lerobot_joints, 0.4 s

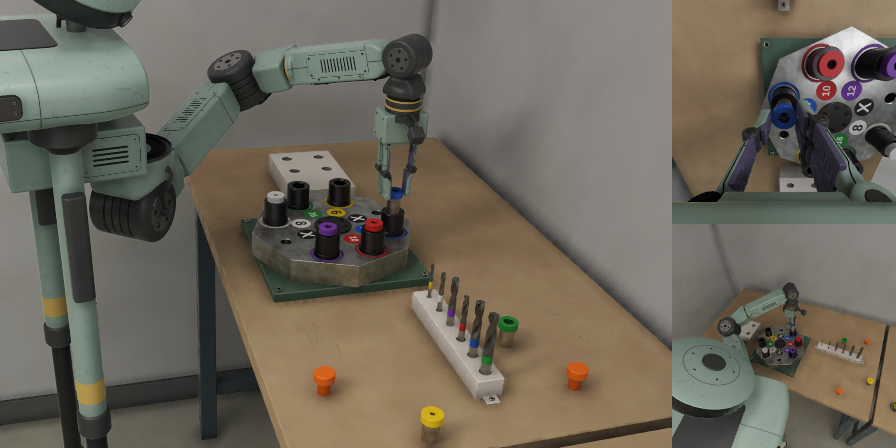R joints -43 109 71 96 68 105 41, 697 -75 158, 0 0 -100, -98 19 0, 30. Torso joints 607. Base. Camera -100 -1281 787, 44 78 -44, 88 -46 5
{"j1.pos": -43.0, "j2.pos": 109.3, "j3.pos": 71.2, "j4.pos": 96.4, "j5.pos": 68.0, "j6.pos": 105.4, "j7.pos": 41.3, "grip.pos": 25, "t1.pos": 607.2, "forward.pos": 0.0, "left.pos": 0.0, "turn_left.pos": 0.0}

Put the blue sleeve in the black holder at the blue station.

{"j1.pos": -43.7, "j2.pos": 107.2, "j3.pos": 73.2, "j4.pos": 99.2, "j5.pos": 70.0, "j6.pos": 103.1, "j7.pos": 40.5, "grip.pos": 0, "t1.pos": 607.2, "forward.pos": 0.0, "left.pos": 0.0, "turn_left.pos": 0.0}
